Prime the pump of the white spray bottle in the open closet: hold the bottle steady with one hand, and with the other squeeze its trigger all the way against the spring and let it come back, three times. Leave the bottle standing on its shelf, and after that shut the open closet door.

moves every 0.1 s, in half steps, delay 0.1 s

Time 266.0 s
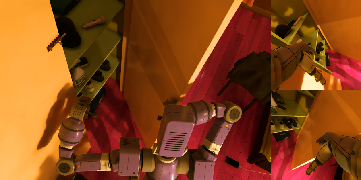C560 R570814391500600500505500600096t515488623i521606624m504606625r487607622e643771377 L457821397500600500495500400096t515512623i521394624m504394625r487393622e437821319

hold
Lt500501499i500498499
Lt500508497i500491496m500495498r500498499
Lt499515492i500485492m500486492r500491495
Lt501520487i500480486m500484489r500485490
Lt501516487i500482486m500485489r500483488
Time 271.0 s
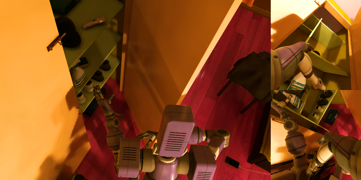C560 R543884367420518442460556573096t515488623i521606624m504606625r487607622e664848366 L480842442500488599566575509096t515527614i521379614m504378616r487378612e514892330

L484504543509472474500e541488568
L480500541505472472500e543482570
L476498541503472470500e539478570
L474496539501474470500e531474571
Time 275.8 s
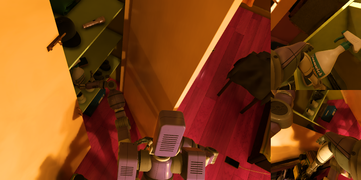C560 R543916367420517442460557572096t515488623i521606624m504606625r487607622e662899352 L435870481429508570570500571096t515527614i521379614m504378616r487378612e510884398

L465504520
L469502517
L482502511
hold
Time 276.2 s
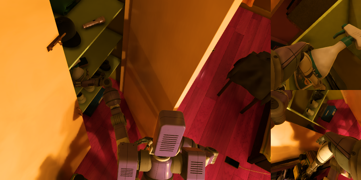C560 R543916367420517442460557572096t515488623i521606624m504606625r487607622e662899352 L427871485429508570570500571096t515527614i521379614m504378616r487378612e503876401

hold
L500500500
Lt500497502i500502502m500504502r500503502
L496500504t500495504i500504504m500506504r500506504
L496500506t500495503i500505503
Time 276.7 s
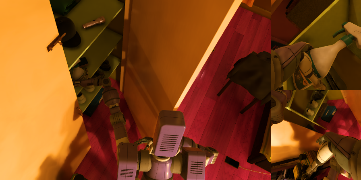C560 R543916367420517442460557572096t515488623i521606624m504606625r487607622e662899352 L426871486429508570570500571096t515527614i521379615m504379617r487378612e502875401

L496500504i500507504m500505503r500505503
Li500507504m500505503r500505503
Lt500499501i500504503m500505503r500504503
Lt500498502i500505503m500505503r500504503
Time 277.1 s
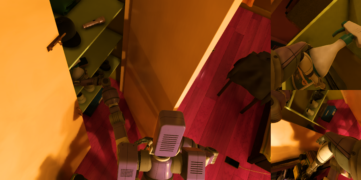C560 R543916367420517442460557572096t515488623i521606624m504606625r487607622e662899352 L425871487429508570570500571096t515521618i521387620m504386621r487386617e501873402

Lt500497502i500505503m500505503r500505503
Lt500496502i500506503m500505502r500506503
Lt500494503i500501500m500505501r500506502
Lt500495503m500505500r500505501
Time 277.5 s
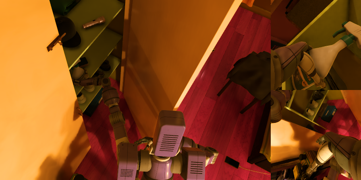C560 R543916367420517442460557572096t515488623i521606624m504606625r487607622e662899352 L425871486429508570570500571096t515518620i521392623m504393625r488392621e501873402

Lt500499500m500506500r500505500
Lm500506500r500504500
Lm500506500r500504500
Lm500506500r500504500
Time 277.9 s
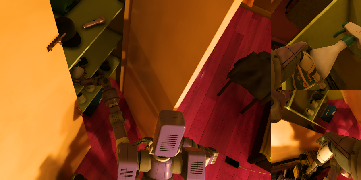C560 R543916367420517442460557572096t515488623i521606624m504606625r487607622e662899352 L426871487429508570570500571096t514523618i521392623m504400625r488399622e501873402

L498498500m500506500r500504500
L500486502m500506500r500504500
L500472502t500495503i500500499m500500501
L500462500t501481507i501506502m500502500
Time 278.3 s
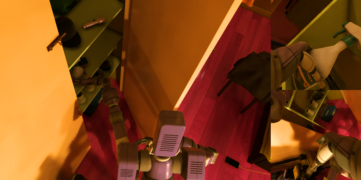C560 R543916367420517442460557572096t515488623i521606624m504606625r487607622e662899352 L425871487429509570570500571096t514521618i520392623m504406625r488403622e501873402

L500466498
L500482500t501486505i500502501m500502500r500501500
Lt501491503i500501500m500504500
Lt501493502m500505500r500503500
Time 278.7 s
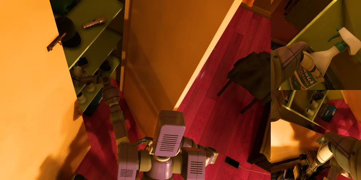C560 R543916367420517442460557572096t515488623i521606624m504606625r487607622e662899352 L426864487429508570570500571088t514507624i521400626m504407625r487404622e502871403

L498498498t501492502i500502501m500506500
Lt500491502i500503501r501504500
Lt500489502m501506500r501505500
Lt500491502m500504500r501503500
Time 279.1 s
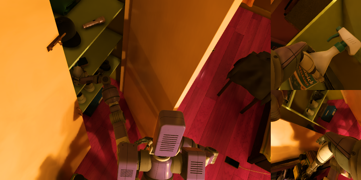C560 R543916367420517442460557572096t515488623i521606624m504606625r487607622e662899352 L425864487429508570570500571086t514507625i521403627m504409625r487405621e501871403

Lt500497501i500499500m500501500r500501500
Lt500501500i500497499m500499500r500499500
Lt500501500i500497499m500498500r500498500
Lt500502500i500496499m500498500r500497500
Lt500502500i500494499m500497500r500497500
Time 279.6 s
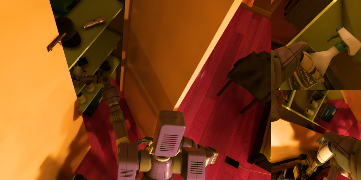C560 R543916367420517442460557572096t515488623i521606624m504606625r487607622e662899352 L425864487429508570570500571088t514509624i521403627m504407625r487403621e501871403

Lt501505498i500491497m500493500r500493500
Lt501511495i500487495m500482497r500486497
Lt501512494i500486493m500483496r500486496
Lt500507496i500493496m500487496
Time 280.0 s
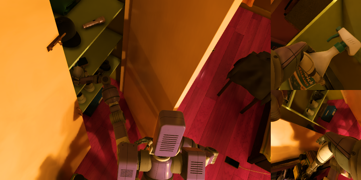C560 R543916367420517442460557572096t515488623i521606624m504606625r487607622e662899352 L425864487429508570570500571096t515518620i521393624m504391623r487389619e501871403

Lt500502499i500494496
Li501495497
Li501494496
L500504498500508500500
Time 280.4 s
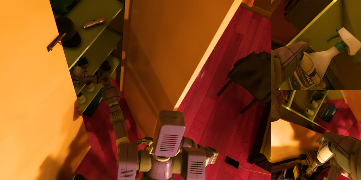C560 R543916367420517442460557572096t515488623i521606624m504606625r487607622e662899352 L425864487429508570570500571096t515520619i521391623m504386621r487386617e502871403

L498510496500516498500i500496497
L496514494500526498500i500496497
L496514492500532500500i500496497
L496516492500536502500i500496497
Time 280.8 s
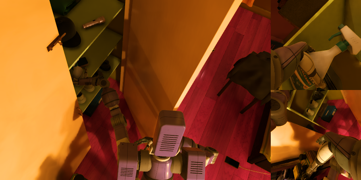C560 R543916367420517442460557572096t515488623i521606624m504606625r487607622e662899352 L425867486442509581581500558096t515520619i521390622m504386621r487386617e505883398

L494516494502536502500i500496497e492556464
L494514498502536500500i500496497e474548461
L492512500500538500500i500496497e460542462
L494508504500538500500i500496497e456532464
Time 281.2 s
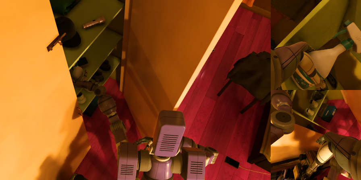C560 R543916367420517442460557572096t515488623i521606624m504606625r487607622e662899352 L425869486462508592592499538096t515520619i521390622m504385621r487386617e503891393

L494508506500538502500
L494508508500538502500i501496497
L494508508500534500500i501496497
L496506506500526498500i500496497
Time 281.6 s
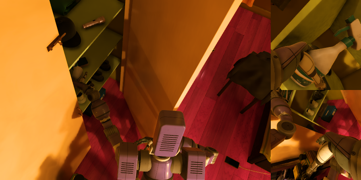C560 R543916367420517442460557572096t515488623i521606624m504606625r487607622e662899352 L425871488490508599599501510096t515520619i521390622m504385621r487386617e489896383

L498506504500516498500i500496497
L498504502500510500500i500496497
Li500496497
Li500496497
